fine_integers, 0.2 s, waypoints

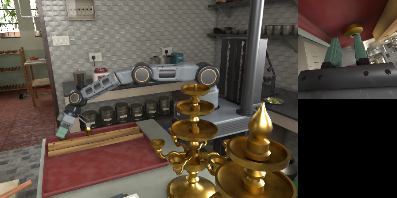R 765 -167 36, 56 15 -82, 1 98 19, 26. Base. Camera 727 946 528, -34 -89 -31, -93 37 -3
76459,-16733,3571,909,25413,2441,2643,0,0,0

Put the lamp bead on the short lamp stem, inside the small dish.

76466,-16675,4515,816,25471,2322,2611,-6,1,-1
